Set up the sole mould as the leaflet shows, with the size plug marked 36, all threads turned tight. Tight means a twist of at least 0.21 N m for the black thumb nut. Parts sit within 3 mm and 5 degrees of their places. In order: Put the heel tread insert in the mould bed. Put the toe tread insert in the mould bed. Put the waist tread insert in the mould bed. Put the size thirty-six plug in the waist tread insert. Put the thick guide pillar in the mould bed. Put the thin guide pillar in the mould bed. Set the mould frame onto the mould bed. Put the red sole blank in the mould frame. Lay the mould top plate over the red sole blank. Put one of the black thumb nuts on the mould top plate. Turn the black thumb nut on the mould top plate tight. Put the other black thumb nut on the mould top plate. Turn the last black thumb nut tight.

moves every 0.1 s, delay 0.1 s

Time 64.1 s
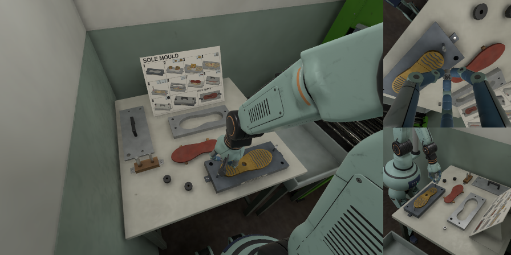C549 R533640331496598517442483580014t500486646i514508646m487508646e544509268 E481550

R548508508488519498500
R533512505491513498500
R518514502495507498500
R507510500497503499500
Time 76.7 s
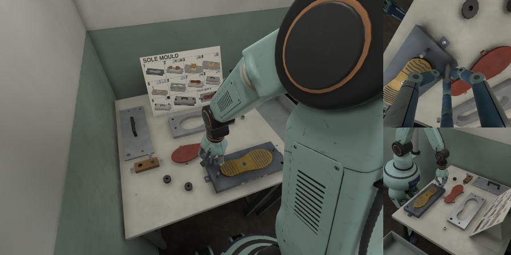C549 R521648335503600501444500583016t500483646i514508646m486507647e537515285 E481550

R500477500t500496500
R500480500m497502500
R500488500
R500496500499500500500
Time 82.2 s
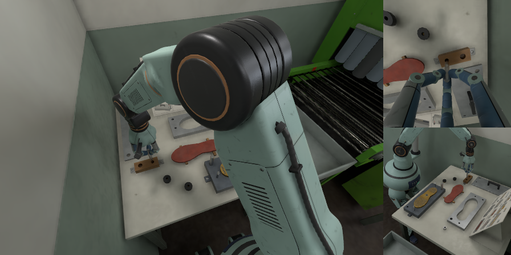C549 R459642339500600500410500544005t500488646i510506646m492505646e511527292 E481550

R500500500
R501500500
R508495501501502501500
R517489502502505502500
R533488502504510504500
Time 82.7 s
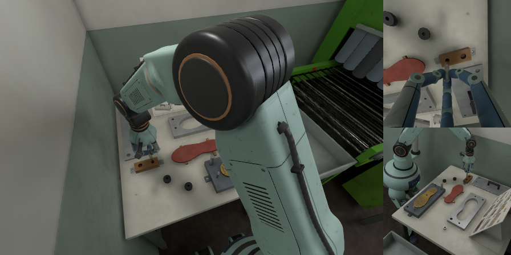C549 R461641339499600501411499546005t500488646i510506646m492505646e515525291 E481550

R547491503505515506500
R558492503506518507500
R561493503507519507500
R562494502507520506500
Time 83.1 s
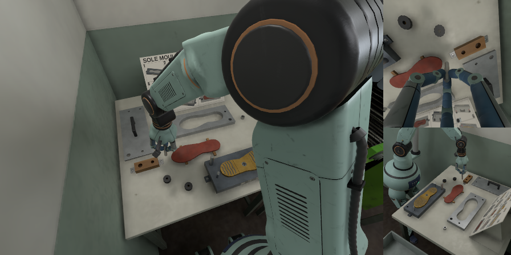C549 R482637341491599510425486565005t500488646i510506646m492505646e530515282 E481550

R562495501506520505500
R562495501506520503500
R561496501505520502500
R562497500503521501500
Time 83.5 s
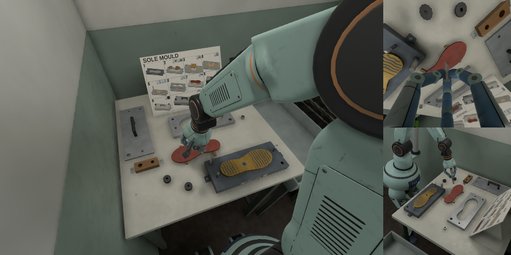C549 R509635342488597523449474582005t500488646i510506646m492505646e541510272 E481550

R562498500502522500500
R562498499500521499500
R563498499498521498500t500519488m523485482
R563499499496522498500
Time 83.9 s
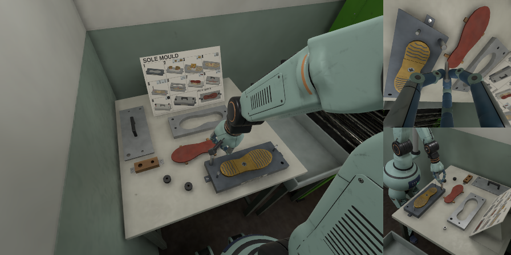C549 R536633342495596527477472593005t500488646i510506646m492505646e545508266 E481550

R563500498494522499500
R562501497493521499500
R562502496492521500500
R563503496490521501500
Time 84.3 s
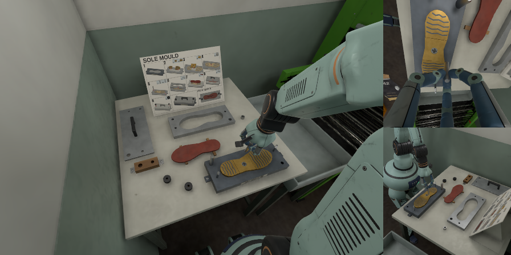C549 R563634340502598519508480598005t500488645i510506646m492504646e548509270 E481550

R563504496490520501500
R558506497490518501500
R551509497491516502500
R534513498494511501500
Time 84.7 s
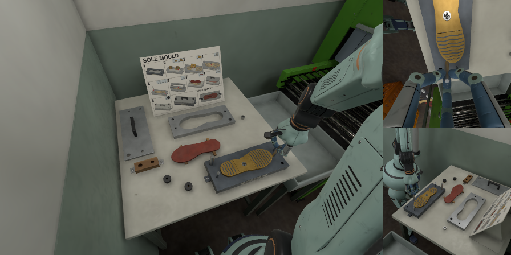C549 R588636338502600505536495593005t500488645i509506646m492504646e557513281 E481550

R520514499496507500500
R508509500
R502503500
hold
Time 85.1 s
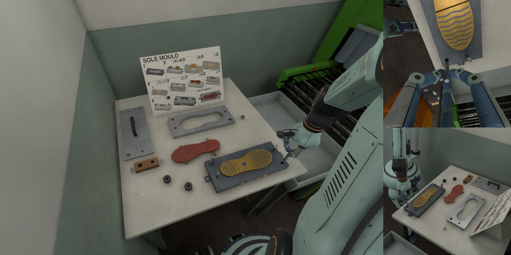C549 R596640337501600500544500590005t500488645i509506646m492504646e561515286 E481550

R500500500
hold
hold
Ri477485482
hold
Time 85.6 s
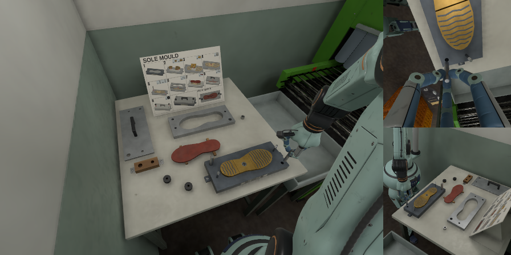C549 R596640337502600500544499590005t500488645i510506646m492504646e561515286 E481550

R500501500
R500504500501500501500
R500507500501500502500
R500508500
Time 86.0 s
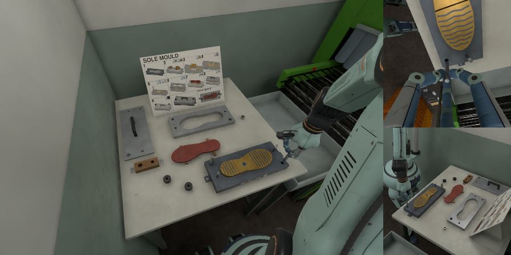C549 R596642337501600501544499590005t500488645i510506646m492504646e561515286 E481550

R501508500500500501500
R500507500
R500507500
R500509500
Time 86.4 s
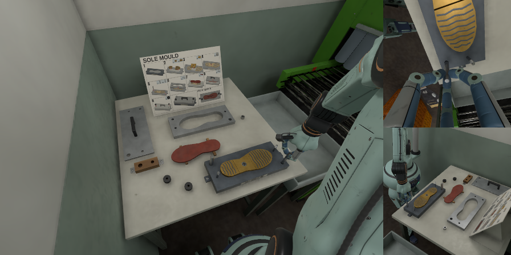C549 R596646337499600501544500590005t500488645i510506646m492504646e563517289 E481550

R500510500
R500511500
R500510500
R500505500
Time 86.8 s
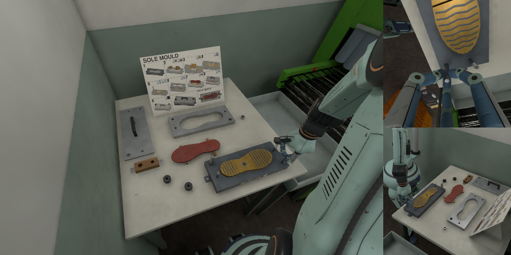C549 R596650337499600501544500590005t500488645i510506646m492504646e565519292 E481550

hold
hold
R500500500t500510495i487492492m512492492
Rt500500499i499500500m501500500
Rt500498500i502501500m498501500
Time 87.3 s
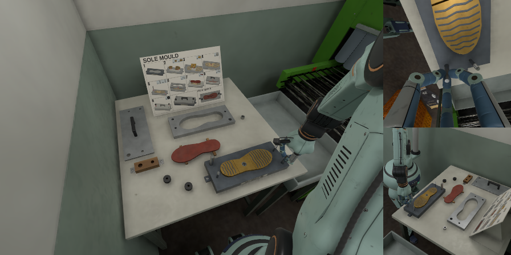C549 R596650337499600501544500590006t500487646i510506646m491504646e565519292 E481550

R500498500t500496500i503502500m497502500
R500490500t500495500i505503499m493504499
R500481499t500495500i505503500m493504500
R500477499t500498500m495503500
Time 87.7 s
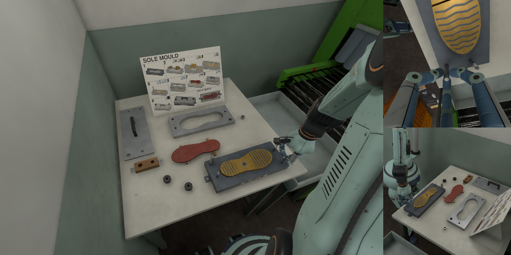C549 R596648337499600501544500590016t500482646i514508646m487507646e563517289 E481550

R500479500t500500501
R500487500
hold
R500500500
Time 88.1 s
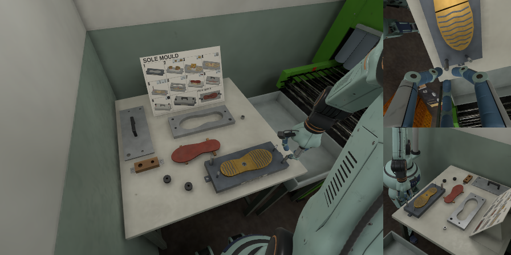C549 R596640337499600501544500590022t500481647i517510646m483509646e561515286 E481550

hold
Rt500499500i500500501m500501501
Rt500486504i512507504m488507504
Rt500453504i538522504m462522504
Rt500431493i563536492m437536492
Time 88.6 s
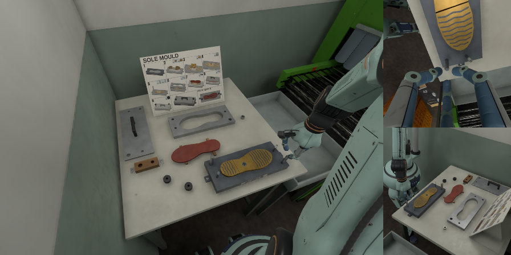C549 R596640337499600501544500590037t500473650i523513649m477513649e562515286 E481550

Rt500431479i563537480m438536481
Rt500455478i545526477m456526477
Rt500478485
Rm491505492
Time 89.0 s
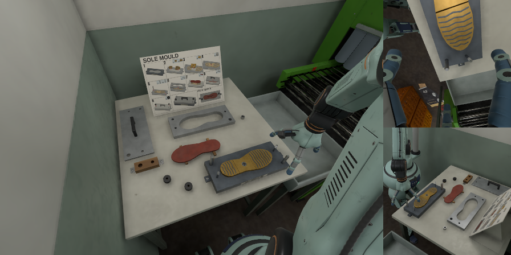C549 R596640337499600501544500590142t500397633i591553633m410552634e561515286 E481550

Rt500496495
hold
hold
R496492504502497499500t500509507i491494506m509495506
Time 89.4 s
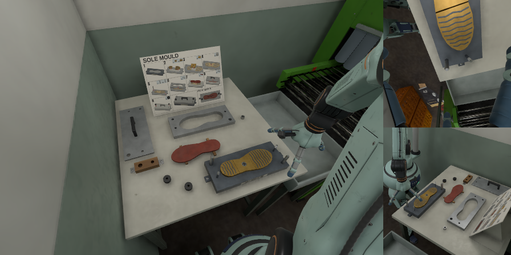C549 R596640337499600501544500590142t500391628i596555629m405555629e561515286 E481550

R491486510504491497500t500512509i488493508m512493508
R480487520508481493500t500511509m511494508
R470492530512473489500t500505504i497499502m504498503
R464496536514467488500t500500501i499500501
